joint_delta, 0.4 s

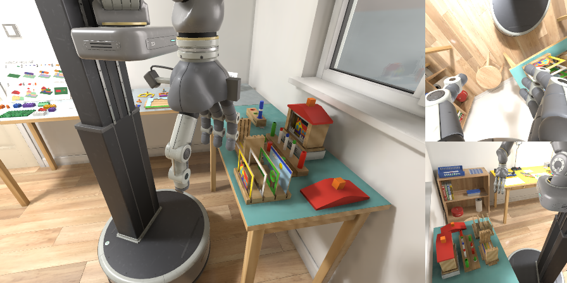R joints 49 34 10 122 -18 30 -120, 403 -286 280, 0 2 -100, 15 99 2, 119, tips 0 -75 176, 30 67 178, 0 67 178, -30 67 178. Torso joints 947. Base. Camera 514 -580 500, -26 82 -52, 95 30 0

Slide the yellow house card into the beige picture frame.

R395513467542587426721469t500513500i500481500m500481500r500481500 B500500500
